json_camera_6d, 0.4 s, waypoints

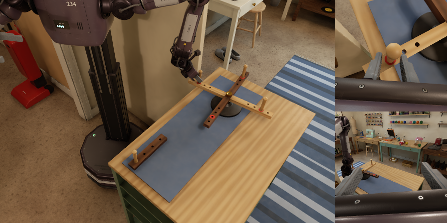R -499 -200 845, 99 12 -1, -9 70 -71, 110. L 167 -181 1457, 55 37 75, 38 69 -62, 33. Base. Camera 1087, 0 -67 -74
{"right": {"position": [-0.499, -0.200, 0.845], "rotation": [0.077, -0.701, -0.709, -0.088, 0.703, -0.705], "gripper": 0.110}, "left": {"position": [0.167, -0.181, 1.457], "rotation": [0.746, -0.624, -0.234, 0.379, 0.686, -0.621], "gripper": 0.033}, "base": [0.000, 0.000, 0.000]}

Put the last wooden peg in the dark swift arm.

{"right": {"position": [-0.500, -0.200, 0.845], "rotation": [0.076, -0.702, -0.708, -0.088, 0.703, -0.706], "gripper": 0.110}, "left": {"position": [0.066, -0.100, 1.377], "rotation": [0.806, -0.391, -0.444, -0.007, 0.744, -0.668], "gripper": 0.033}, "base": [0.000, 0.000, 0.000]}
